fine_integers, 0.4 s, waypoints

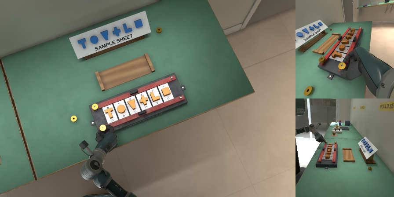R 482 -109 68, 65 28 -71, 39 -92 0, 14, tips 12 27 123, 17 67 126, 6 45 63, -10 43 56, -22 42 51. Base. Camera 213 -291 1485, 27 -2 -96, -7 -100 0
48157,-10913,6768,-27110,-5581,-11283,1355,1170,2746,12333,1689,6747,12556,649,4454,6310,-1000,4316,5606,-2205,4213,5058,0,0,0

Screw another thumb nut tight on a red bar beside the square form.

51442,-4120,9384,-26273,-7253,-10917,3116,1491,1376,12433,1581,7768,12555,650,4311,7304,-992,4051,6160,-2085,3883,5708,-13,-13,-12
